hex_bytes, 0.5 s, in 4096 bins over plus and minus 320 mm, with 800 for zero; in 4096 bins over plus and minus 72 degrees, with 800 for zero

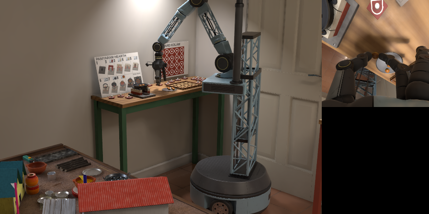R -19 693 3416, 0 100 -2, 18 2 98, 17, tips 0 -21 176, 30 113 166, 0 19 177, -30 115 165. Base. Camera 770, 0 25 97, 100 0 0

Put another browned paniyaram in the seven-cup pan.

9765367017F38089B5FBA8008008008008008008008008008007F2807800800800
